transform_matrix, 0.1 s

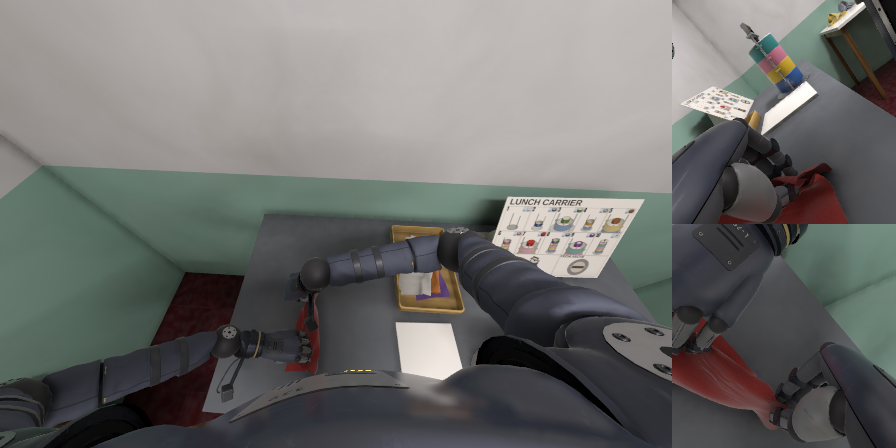R 348 41 94, 8 -31 -95, 18 94 -30, 0, tips 14 39 125, 20 53 126, 4 50 126, -12 47 122, -27 49 110. L 198 67 46, -8 -43 -90, 17 88 -44, 0, tips 16 -40 123, 22 -55 125, 4 -49 126, -13 -47 122, -27 -49 109. Base. Head -9 54. Camera 122 -11 785, 58 -9 -81, -15 -99 0
right matrix: -0.979 0.184 0.083 0.348 0.150 0.937 -0.315 0.041 -0.136 -0.296 -0.946 0.094; gripper: 0.000; thumb: 0.014 0.039 0.125; index: 0.020 0.053 0.126; middle: 0.004 0.050 0.126; ring: -0.012 0.047 0.122; little: -0.027 0.049 0.110
left matrix: -0.981 0.174 -0.081 0.198 0.192 0.882 -0.431 0.067 -0.004 -0.439 -0.899 0.046; gripper: 0.000; thumb: 0.016 -0.040 0.123; index: 0.022 -0.055 0.125; middle: 0.004 -0.049 0.126; ring: -0.013 -0.047 0.122; little: -0.027 -0.049 0.109
base: 0.000 0.000 0.000
head: -0.150 0.950

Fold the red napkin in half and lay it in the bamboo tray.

right matrix: -0.979 0.185 0.085 0.348 0.152 0.942 -0.298 0.042 -0.136 -0.279 -0.951 0.093; thumb: 0.017 0.058 0.118; index: 0.020 0.041 0.122; middle: 0.005 0.044 0.123
left matrix: -0.981 0.176 -0.076 0.199 0.192 0.896 -0.400 0.070 -0.002 -0.407 -0.913 0.045; thumb: 0.017 -0.053 0.118; index: 0.021 -0.047 0.122; middle: 0.004 -0.044 0.123
head: -0.150 0.947
